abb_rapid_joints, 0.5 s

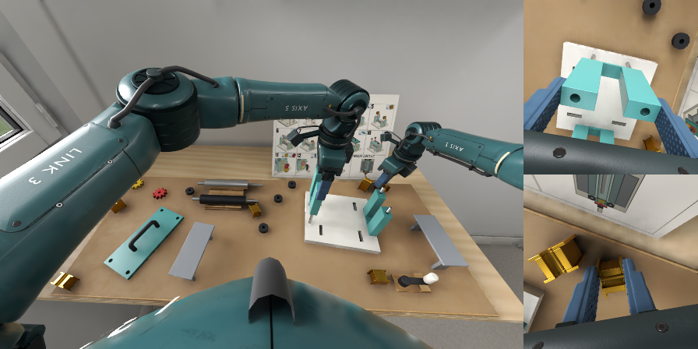R joints 80 43 -102 51 -81 67 153, 586 -399 41, 7 6 -100, 54 -84 -1, 27. L joints 97 -13 -101 59 -77 83 -27, 460 -136 175, 0 1 -100, 99 -14 0, 92. Torso joints 459. Base. Camera 111 3 540, 71 2 -71, 3 -100 0
T_ROB_R: MoveAbsJ [80.5,43.3,-101.5,50.8,-81.0,67.1,153.4], vmax, fine, tool0;
T_ROB_R: g_MoveTo 26.6;
T_ROB_L: MoveAbsJ [97.2,-13.3,-101.4,59.4,-77.2,82.8,-27.1], vmax, fine, tool0;
T_ROB_L: g_MoveTo 91.8;
Set_torso [459.4];
Set_base [0.0,0.0,0.0];

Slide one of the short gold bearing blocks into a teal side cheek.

T_ROB_R: MoveAbsJ [80.4,43.2,-101.5,50.7,-81.0,66.9,153.3], vmax, fine, tool0;
T_ROB_R: g_MoveTo 0.0;
T_ROB_L: MoveAbsJ [91.3,-14.4,-105.2,57.8,-80.5,77.9,-27.3], vmax, fine, tool0;
T_ROB_L: g_MoveTo 81.8;
Set_base [-0.1,0.2,0.0];
